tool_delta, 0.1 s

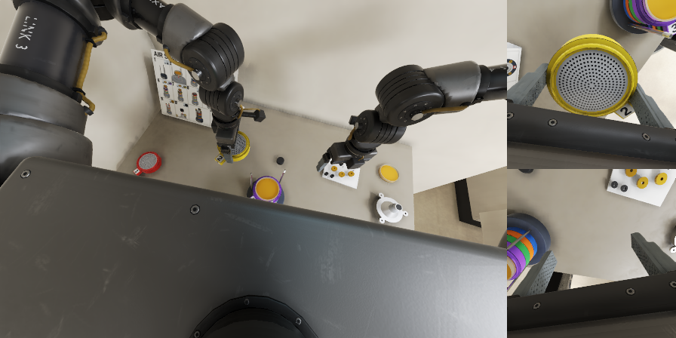R 275 515 232, 0 100 -1, 99 0 10, 102. L -67 480 294, 0 100 1, -14 1 -99, 105. Base. Camera 750, 0 92 40, 100 0 0

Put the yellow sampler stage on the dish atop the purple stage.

R505555523500501500500 L547535482499500512490 B500500500
